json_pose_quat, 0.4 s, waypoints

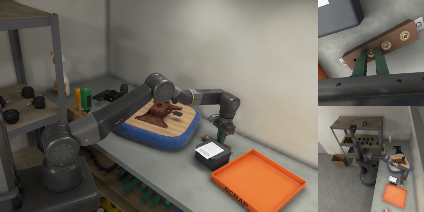R 811 -61 968, 0 0 -100, 3 100 0, 14. Base. Camera -21 -822 1711, 45 76 -47, 88 -46 9
{"arm": {"position": [0.811, -0.061, 0.968], "rotation": [0.001, -0.013, -1.000, 0.001], "gripper": 0.014}, "base": [0.000, 0.000, 0.000]}

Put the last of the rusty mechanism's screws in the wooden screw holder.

{"arm": {"position": [0.810, -0.058, 0.978], "rotation": [0.000, -0.013, -1.000, 0.000], "gripper": 0.024}}
